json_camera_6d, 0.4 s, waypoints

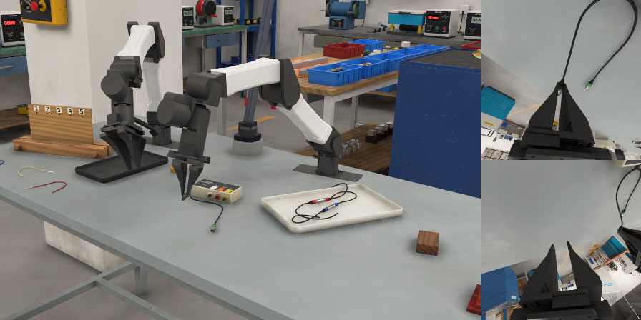R -274 13 1477, 8 96 -28, 91 -19 -37, 24. L -127 74 1335, -18 98 0, 98 18 -5, 9. Camera 564, 1 -95 -31
{"right": {"position": [-0.274, 0.013, 1.477], "rotation": [0.402, 0.225, 0.888, 0.912, -0.186, -0.366], "gripper": 0.024}, "left": {"position": [-0.127, 0.074, 1.335], "rotation": [0.045, 0.005, 0.999, 0.982, 0.182, -0.045], "gripper": 0.009}}

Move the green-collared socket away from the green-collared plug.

{"right": {"position": [-0.274, 0.013, 1.478], "rotation": [0.400, 0.225, 0.888, 0.913, -0.185, -0.364], "gripper": 0.023}, "left": {"position": [-0.176, 0.056, 1.384], "rotation": [0.228, 0.030, 0.973, 0.938, 0.263, -0.228], "gripper": 0.000}}
